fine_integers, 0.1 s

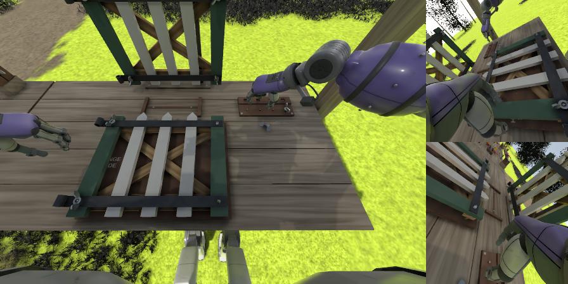R 516 -167 952, 21 -10 -97, 40 92 -1, 31, tips 15 15 125, 15 79 126, 6 44 74, -10 40 66. L 312 429 991, 0 0 -100, -50 87 0, 36, tips 15 -21 124, 24 -72 126, 6 -72 125, -10 -40 66. Base. Head 0 60. Camera 139 0 1330, 50 0 -87, 0 -100 0
51559,-16708,95219,5947,28488,-844,3145,1496,1500,12450,1535,7891,12571,581,4398,7432,-969,3986,6569,31173,42947,99091,-8125,30335,0,3565,1498,-2121,12446,2415,-7158,12570,632,-7214,12544,-999,-3994,6625,0,0,0,15,10517

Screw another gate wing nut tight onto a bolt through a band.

50670,-19528,95018,8032,26114,-1801,4195,1501,834,12423,1532,8641,12591,575,4389,7431,-967,3986,6579,31183,42971,99080,-8126,30335,10,3611,1502,-2131,12447,2412,-7213,12567,629,-7219,12541,-1047,-4074,6569,1,20,0,19,10488
